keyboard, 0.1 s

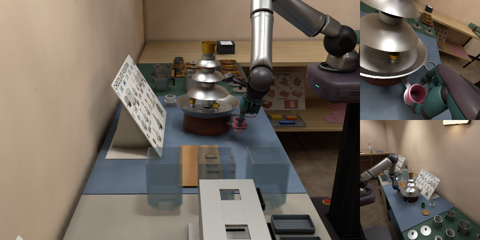R 217 558 1322, -25 97 8, 25 -2 97, 24, tips 14 19 124, 15 72 125, 6 45 63, -10 43 56, -22 42 51. Base. Camera 642, 0 39 92, 100 1 0

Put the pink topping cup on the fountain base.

> x15
